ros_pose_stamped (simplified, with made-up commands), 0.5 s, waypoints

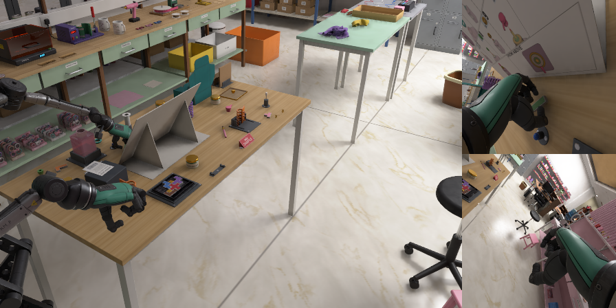R 498 -283 340, 33 -4 -94, 84 47 27, 24, tips 16 20 106, 17 74 108, 6 43 74, -10 40 66, -22 39 60. L 475 618 7, 2 24 -97, -100 9 1, 16, tips 17 -25 106, 17 -68 108, 7 -43 74, -10 -40 66, -21 -39 60. Base. Camera 541 -1084 1004, 20 82 -53, 97 -24 0
right_pose: {position: {x: 0.4978, y: -0.2826, z: 0.3400}, orientation: {x: 0.509, y: 0.845, z: 0.069, w: 0.151}}
right_gripper: {position: 0.0240}
right_thumb: {thumb_x: 0.0163, thumb_y: 0.0195, thumb_z: 0.1063}
right_index: {index_x: 0.0167, index_y: 0.0738, index_z: 0.1082}
right_middle: {middle_x: 0.0065, middle_y: 0.0433, middle_z: 0.0738}
right_ring: {ring_x: -0.0100, ring_y: 0.0400, ring_z: 0.0661}
right_little: {little_x: -0.0217, little_y: 0.0389, little_z: 0.0599}
left_pose: {position: {x: 0.4752, y: 0.6181, z: 0.0069}, orientation: {x: -0.670, y: 0.733, z: 0.083, w: 0.087}}
left_gripper: {position: 0.0155}
left_thumb: {thumb_x: 0.0168, thumb_y: -0.0253, thumb_z: 0.1064}
left_index: {index_x: 0.0172, index_y: -0.0683, index_z: 0.1079}
left_middle: {middle_x: 0.0065, middle_y: -0.0433, middle_z: 0.0738}
left_ring: {ring_x: -0.0098, ring_y: -0.0404, ring_z: 0.0658}
left_little: {little_x: -0.0215, little_y: -0.0387, little_z: 0.0600}
base: {forward: 0.0000, left: 0.0000, turn_left: 0.000}

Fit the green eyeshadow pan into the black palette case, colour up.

right_pose: {position: {x: 0.4973, y: -0.2825, z: 0.3406}, orientation: {x: 0.509, y: 0.844, z: 0.069, w: 0.151}}
right_gripper: {position: 0.0245}
right_thumb: {thumb_x: 0.0165, thumb_y: 0.0191, thumb_z: 0.1063}
right_middle: {middle_x: 0.0065, middle_y: 0.0433, middle_z: 0.0740}
right_little: {little_x: -0.0215, little_y: 0.0389, little_z: 0.0600}
left_pose: {position: {x: 0.4756, y: 0.6201, z: -0.0071}, orientation: {x: -0.670, y: 0.732, z: 0.083, w: 0.088}}
left_gripper: {position: 0.0153}
left_thumb: {thumb_x: 0.0173, thumb_y: -0.0257, thumb_z: 0.1064}
left_index: {index_x: 0.0170, index_y: -0.0680, index_z: 0.1078}
left_middle: {middle_x: 0.0065, middle_y: -0.0433, middle_z: 0.0735}
left_little: {little_x: -0.0213, little_y: -0.0386, little_z: 0.0600}
base: {forward: 0.0000, left: -0.0002, turn_left: 0.000}
